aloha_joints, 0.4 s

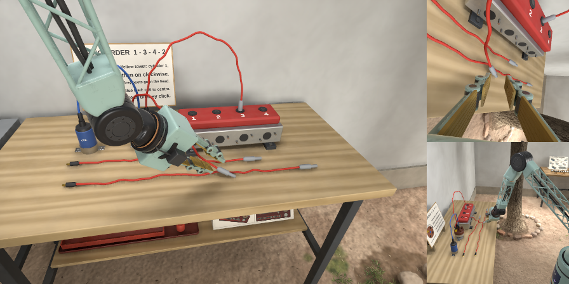R joints 36 49 117 -147 33 97, 699 -614 101, 35 -63 -69, 5 -73 68, 35. Torso joints 157. Base. Camera 149 -496 569, 80 -17 -58, -19 -98 3
[0.632, 0.851, 2.036, -2.570, 0.581, 1.701, 0.20, 0.157, 0.000, 0.000, 0.000]

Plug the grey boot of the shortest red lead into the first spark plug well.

[0.691, 0.883, 2.008, -2.698, 0.578, 1.580, 0.20, 0.157, 0.000, 0.000, 0.000]
